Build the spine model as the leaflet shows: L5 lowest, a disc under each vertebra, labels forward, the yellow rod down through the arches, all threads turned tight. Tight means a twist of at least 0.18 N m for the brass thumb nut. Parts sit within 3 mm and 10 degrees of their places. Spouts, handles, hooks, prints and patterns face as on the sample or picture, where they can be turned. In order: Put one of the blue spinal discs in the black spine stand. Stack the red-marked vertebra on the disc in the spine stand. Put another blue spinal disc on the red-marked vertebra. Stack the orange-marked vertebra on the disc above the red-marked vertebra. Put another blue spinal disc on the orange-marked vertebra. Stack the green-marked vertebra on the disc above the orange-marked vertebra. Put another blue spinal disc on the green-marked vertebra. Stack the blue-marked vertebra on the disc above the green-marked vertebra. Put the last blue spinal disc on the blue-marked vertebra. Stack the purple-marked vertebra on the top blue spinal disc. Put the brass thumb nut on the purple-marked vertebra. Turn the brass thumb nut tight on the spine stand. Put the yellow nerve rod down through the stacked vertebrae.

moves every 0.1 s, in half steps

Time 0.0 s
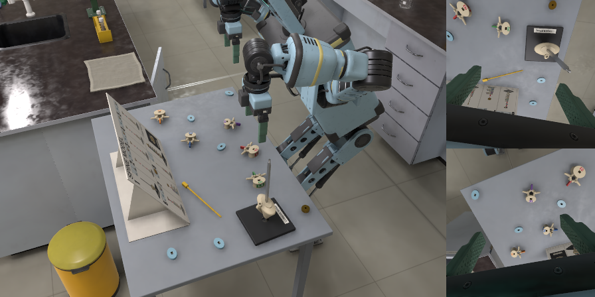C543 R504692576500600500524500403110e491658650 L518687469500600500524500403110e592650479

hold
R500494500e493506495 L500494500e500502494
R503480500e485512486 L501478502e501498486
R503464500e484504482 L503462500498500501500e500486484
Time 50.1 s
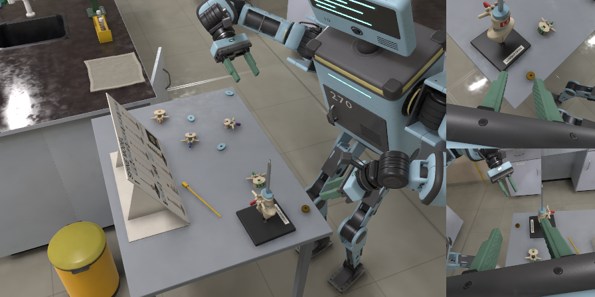C543 R513673509542552426414498449056e503669622 L566723442444574536555500584038e672686408

R436534540529522512500e504504510
R441530536526522509500e504504510
R445524535524522509500e504504510
R453518531519520507500e502502506
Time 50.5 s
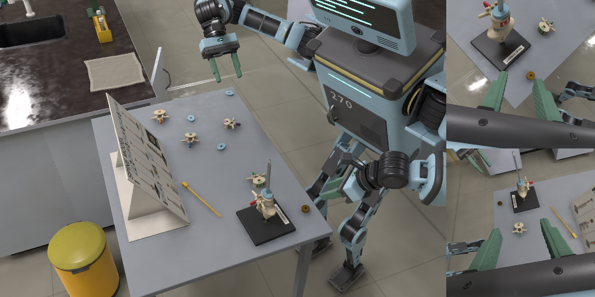C543 R500679517526568432407500464056e503671624 L565723442444574536555500584038e672686408

R461514526515516505500e502502506
R470510521511514504500e502502506
R481506514508510503500e501504504
R491504508
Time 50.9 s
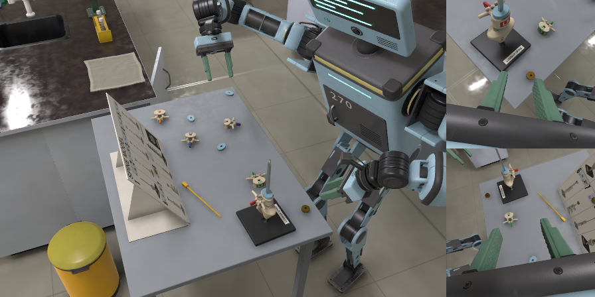C543 R495681521518574435404500473056e504671625 L566723442444574536555500584038e672686408

hold
hold
R487512509503500500500
R470528521506500500500
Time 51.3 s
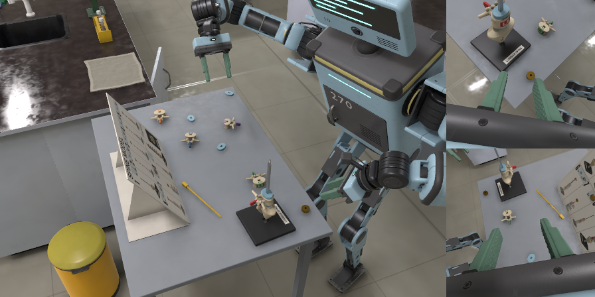C543 R492683523518575437404500473056e504672626 L566723442444574536555500584038e672686408

R458542531506500500500
R451550538507498502500
R444558546508498503500
R440564553511498504500
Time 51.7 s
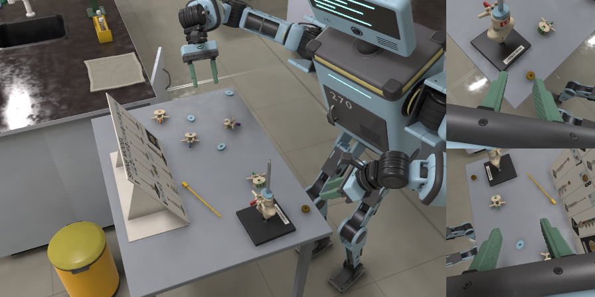C543 R481694532518579441404500471056e505677629 L566723442444574536555500584038e672686408

R439566558511498504500e507516517
R438566560511500504500e507514517
R439566561511500504500e506516513
R439566561510498502500e504516510
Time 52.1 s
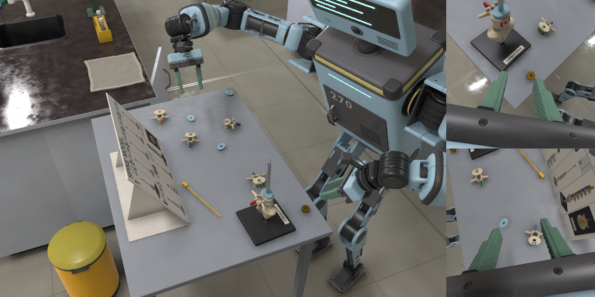C543 R468709545517584448404500470056e506680632 L566723442444574536555500584038e672686408

R441564563508498503500
R441562563508500503500
R441564563507500502500
R441562563504500502500
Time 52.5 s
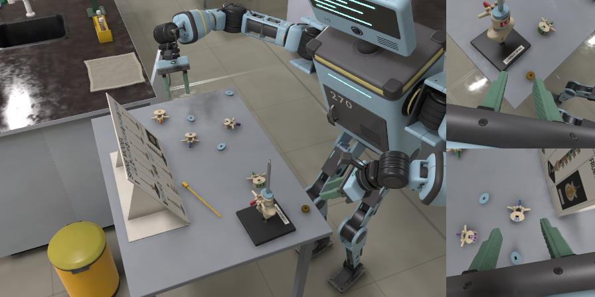C543 R454723559516586452405501470056e506684633 L566723442444574536555500584038e672686408

R442562561
R442562561501500502500
R442562561
R444562560
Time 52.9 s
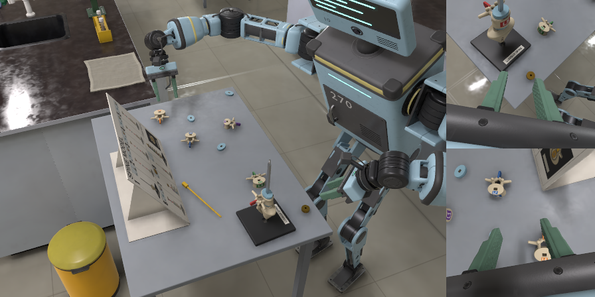C543 R442737572516586452405501469056e504688631 L566723442444574536555500584038e672686408

R447560555e483510465
R453558549501500502500e480514459
R464550534
R476544524
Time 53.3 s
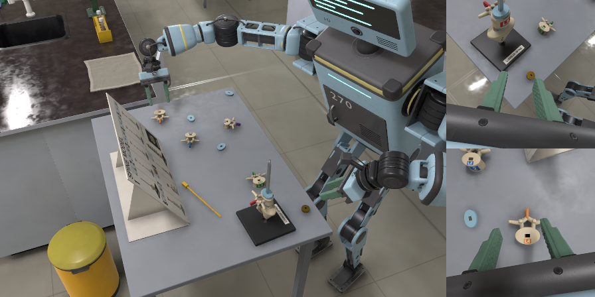C543 R433749581516586452405501469056e500692622 L565723442444574536555500584038e672686408

R488526513
hold
hold
hold
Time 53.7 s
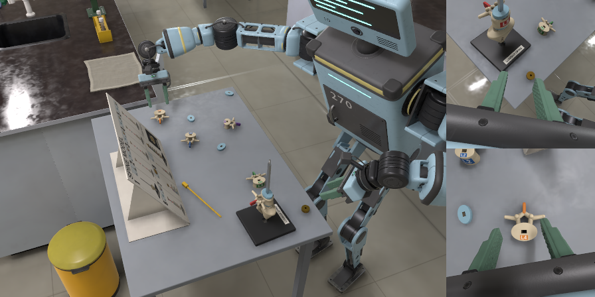C543 R432751583516587453405500469056e499693620 L566723442444574536555500584038e672686408

R499518498
R497536497
R499540496
R499530498
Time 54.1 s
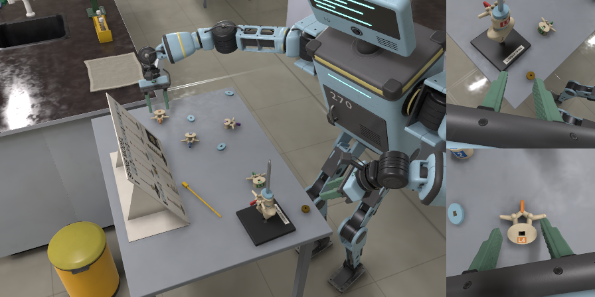C543 R431758582516587453405501469056e498696618 L565723442444574536555500584038e672686408

R501524502
R501518502
hold
R499502498
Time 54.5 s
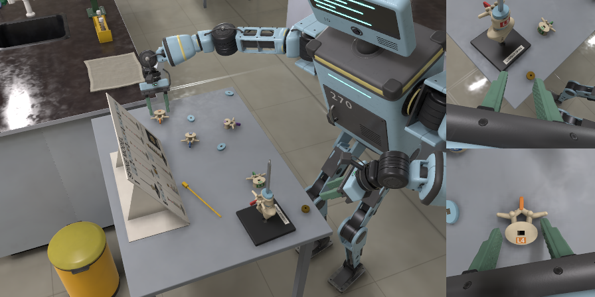C543 R431761582516587452405500469056e498698617 L565723442444574536555500584038e672686408

hold
hold
R501500502500500500460
R501500502500500500460
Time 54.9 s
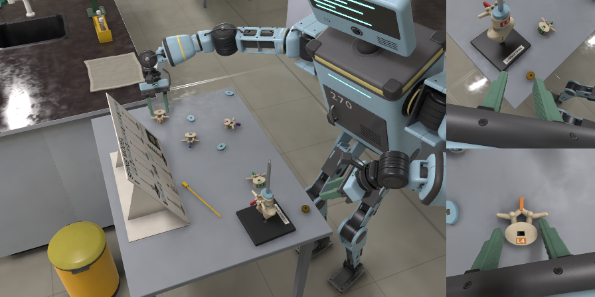C543 R432761582516587452405500469045e498698617 L566723442444574536555500584038e672686408

R500500500501500502460
R499500498500500500490
R500496500500500500490
R500482500500500500490
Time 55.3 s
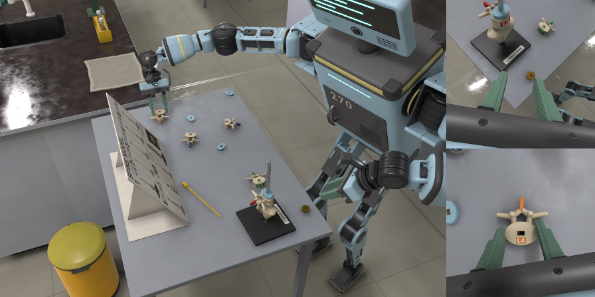C543 R432760582515587453405500469043e498698617 L565723442444574536555500584038e672686408

R502464499500502500500
R506452489500506500500
R513448475500510500500
R526450454499518498500
